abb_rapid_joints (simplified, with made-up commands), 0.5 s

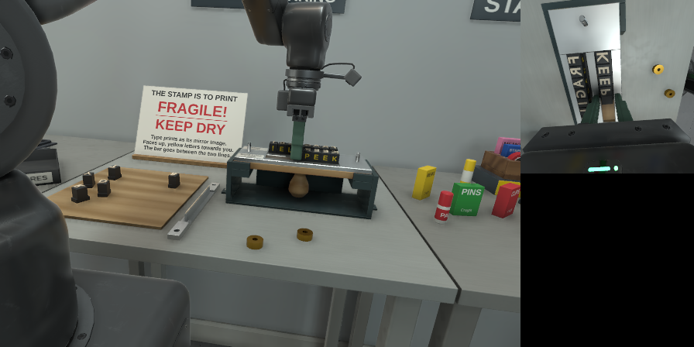R joints 18 44 83 0 53 73, 533 -225 105, 0 0 -100, -100 3 0, 27. Torso joints 468. Base. Camera -85 -207 251, 95 8 -31, 10 -99 6
MoveAbsJ [18.3,44.0,83.3,0.1,52.7,73.5], v10, fine, tool0;
g_MoveTo 27.3;
Set_torso [468.4];
Set_base [0.0,0.0,0.0];

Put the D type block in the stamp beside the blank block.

MoveAbsJ [16.4,40.0,84.2,0.1,55.8,74.6], v80, fine, tool0;
